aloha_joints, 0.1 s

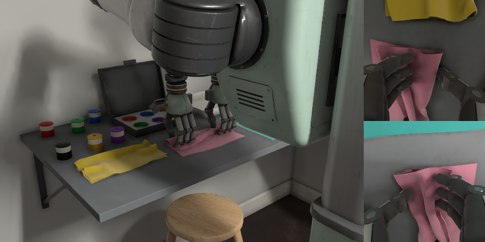R joints 104 39 -125 107 -62 3 -23, 498 -223 19, 0 0 -100, -100 2 0, 36, tips 0 -28 145, 23 25 146, 0 26 147, -23 26 146. L joints 102 -4 -121 84 -59 15 -2, 507 -58 20, 0 0 -100, 100 -1 0, 36, tips 0 28 145, 23 -25 146, 0 -26 147, -23 -26 147. Torso joints 689. Base. Camera -349 582 479, 74 -57 -35, -61 -79 -1
[1.775, -0.075, -2.117, 1.462, -1.025, 0.256, -0.031, 0.29, 0.000, 0.028, 0.145, 0.023, -0.025, 0.146, 0.000, -0.026, 0.147, -0.023, -0.026, 0.147, 1.819, 0.673, -2.176, 1.869, -1.085, 0.054, -0.404, 0.29, 0.000, -0.028, 0.145, 0.023, 0.025, 0.146, 0.000, 0.026, 0.147, -0.023, 0.026, 0.146, 0.689, 0.000, 0.000, 0.000]

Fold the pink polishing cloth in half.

[1.772, -0.070, -2.115, 1.480, -1.024, 0.244, -0.020, 0.30, 0.000, 0.028, 0.145, 0.023, -0.030, 0.147, 0.000, -0.028, 0.147, -0.023, -0.028, 0.147, 1.818, 0.677, -2.176, 1.876, -1.084, 0.050, -0.402, 0.30, 0.000, -0.028, 0.145, 0.023, 0.029, 0.147, 0.000, 0.027, 0.147, -0.023, 0.027, 0.147, 0.689, 0.000, 0.000, 0.000]
